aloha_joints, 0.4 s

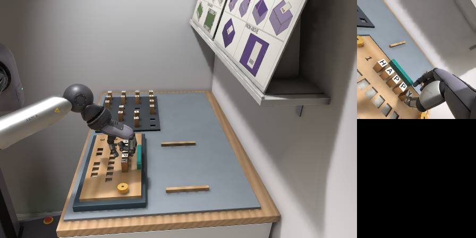R joints 146 103 47 114 -110 -72 25, 440 -395 94, 0 1 -100, 99 -16 0, 16, tips 13 19 104, 13 60 105, 6 36 62, -9 34 55. Torso joints 750. Base. Camera 389 -1061 552, 26 84 -47, 96 -28 3
[2.550, 1.794, 0.814, 1.990, -1.917, -1.248, 0.431, 0.20, 0.013, 0.019, 0.104, 0.013, 0.060, 0.105, 0.006, 0.036, 0.062, -0.009, 0.034, 0.055, 0.750, 0.000, 0.000, 0.000]

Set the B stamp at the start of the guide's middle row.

[2.538, 1.712, 0.768, 2.122, -1.804, -1.161, 0.374, 0.20, 0.013, 0.019, 0.104, 0.013, 0.059, 0.105, 0.005, 0.036, 0.061, -0.009, 0.034, 0.055, 0.750, 0.000, 0.000, 0.000]
